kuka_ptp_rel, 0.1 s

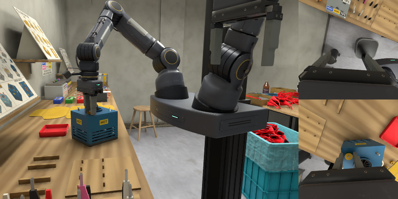R joints 6 45 26 103 -50 54 32, 457 -112 140, 0 0 -100, 33 -95 0, 31. L joints 4 -6 -25 102 -21 74 -24, 299 439 343, 0 0 -100, 0 -100 0, 110. Torso joints 583. Base. Camera 654 744 337, -46 -87 -17, -88 47 2

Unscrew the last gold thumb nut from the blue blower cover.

R: PTP_REL {A1 -1.87, A2 -0.48, A3 -2.52, A4 -0.01, A5 1.88, A6 -1.11, A7 9.99}
